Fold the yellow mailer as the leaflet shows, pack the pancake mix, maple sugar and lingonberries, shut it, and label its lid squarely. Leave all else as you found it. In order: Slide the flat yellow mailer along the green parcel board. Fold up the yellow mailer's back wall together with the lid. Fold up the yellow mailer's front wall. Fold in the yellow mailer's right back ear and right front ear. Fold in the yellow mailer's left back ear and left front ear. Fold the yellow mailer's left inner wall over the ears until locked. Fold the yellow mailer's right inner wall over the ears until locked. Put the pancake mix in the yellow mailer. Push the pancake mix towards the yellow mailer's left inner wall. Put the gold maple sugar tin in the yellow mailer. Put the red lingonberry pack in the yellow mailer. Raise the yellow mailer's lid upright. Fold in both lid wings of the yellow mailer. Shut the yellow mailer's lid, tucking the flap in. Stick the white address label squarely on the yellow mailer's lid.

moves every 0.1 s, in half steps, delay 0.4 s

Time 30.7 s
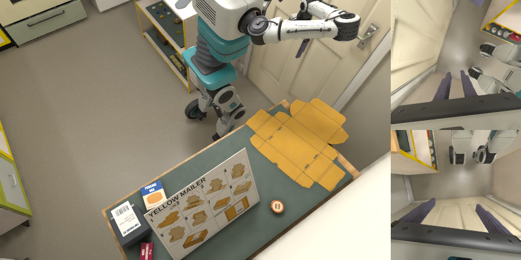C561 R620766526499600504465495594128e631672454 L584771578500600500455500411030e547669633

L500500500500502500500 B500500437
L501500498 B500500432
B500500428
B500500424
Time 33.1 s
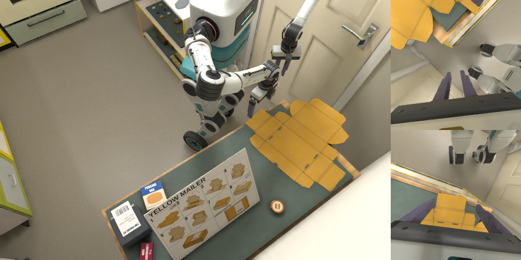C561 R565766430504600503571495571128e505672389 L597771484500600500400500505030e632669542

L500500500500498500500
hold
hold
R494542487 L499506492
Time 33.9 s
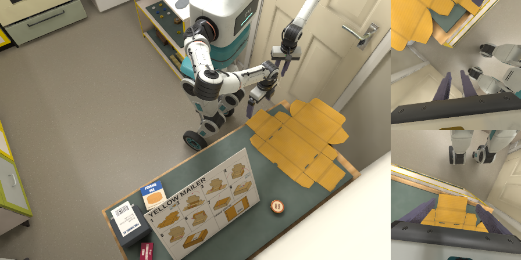C561 R565767429504600503571495570128e503672389 L597771483500600500400500504030e632669540

R500532500
R500518500
hold
R500508500
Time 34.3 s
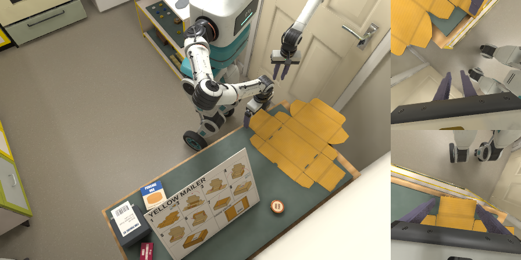C561 R563782425504600504572495569128e503682387 L597774480500600500400500505030e632671536

hold
R500506500
R503500503
R508496508
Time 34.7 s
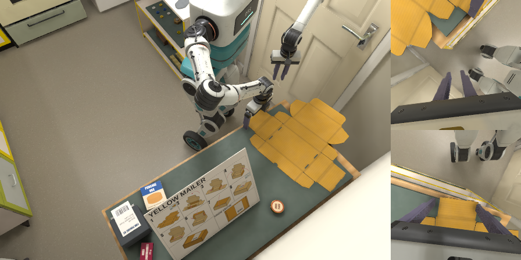C561 R563785425503600502572496569128e505683387 L597774480500600500400500505030e632671536

R515494513
R516498517 L500500500
R512504512497500503500
R503508503492500508487
hold
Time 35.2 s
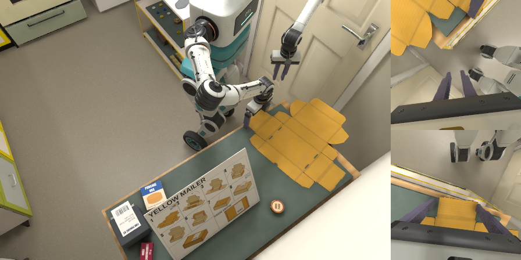C561 R564785426503600503572496569128e505683387 L597774479500600500400500505030e632671536

R497502497
hold
hold
hold
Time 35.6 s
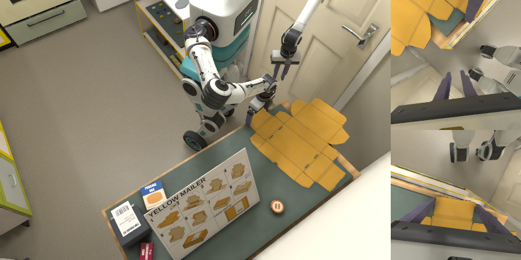C561 R566785428500600501572499569128e511683389 L597774479500600500400500505030e632671536

hold
hold
R483496490500492500500
R464492479500482500500
R447494469500474500500e424514487
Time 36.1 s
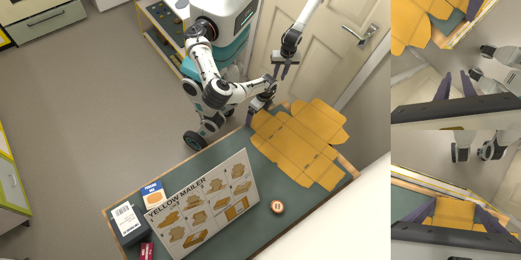C561 R566785428500600500572500569123e511683389 L597774480500600500400500505030e632671536

R435498461500468500500e408518490
R430500456500464500500e395524496
R433498453500462500500e397522504
R438500449498460501500e406520511
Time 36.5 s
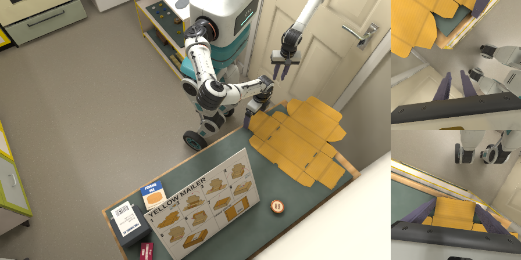C561 R562785425500600500567500574123e506683388 L597774480500600500400500505030e632671536

R441500445498460501500e411520517
R445502439498458501500
R451500439498460501509
R470500463500474500500
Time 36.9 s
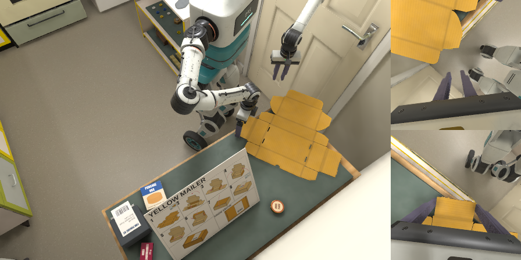C561 R546784415501600501541499591123e484688387 L597774479500600500400500505030e632671536

R491500489500492500510
hold
R500496500
R500472500
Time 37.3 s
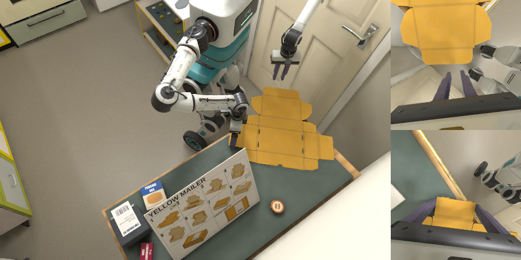C561 R534784402500600500513500599123e465692391 L597774479500600500400500505030e632671536

R500450500
R500462500
R500486500
hold
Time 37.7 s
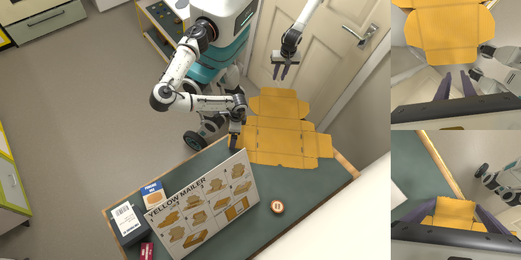C561 R534783402500600500511500599128e463692392 L597774479500600500400500505030e632671536

hold
R549498492488460492470 L503506497500502500500
R598496485477420484460 L506514493
R618494485474406481460e571482477 L509518491501502502500
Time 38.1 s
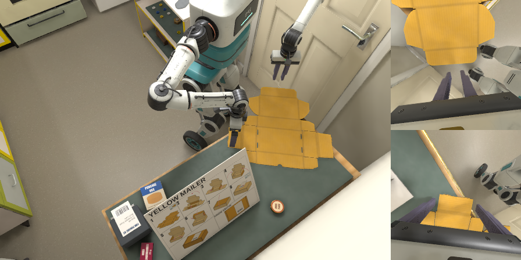C561 R534777402500600500511500599128e461691393 L597774479500600500400500505030e632671536

R615494484476406480460e561484484 L509518491500502500500
R615492484475406478460e550490489 L504518494500502500500
R615494484475406478460e544496491 L501518497
R614496485475408478460e543500494 L499520498
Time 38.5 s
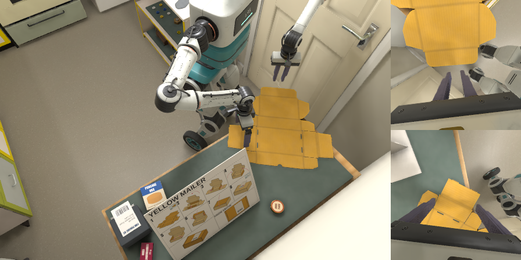C561 R548776400510599492473511596121e468690390 L598776479500600500400500507030e632672535

R606500484476414480460e541500495 L499518498
R578514488482436484460 L499510498
R547532492489462490460
R520542496496482495460 L500500500
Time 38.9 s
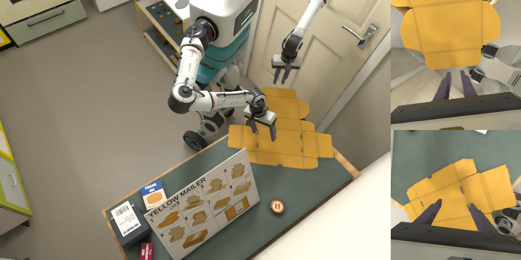C561 R573775397532594488421533552083e481687387 L598780477500600500400500508030e632675534

R505544498499496498460
R500538500499500498468
R500532500
R502532499
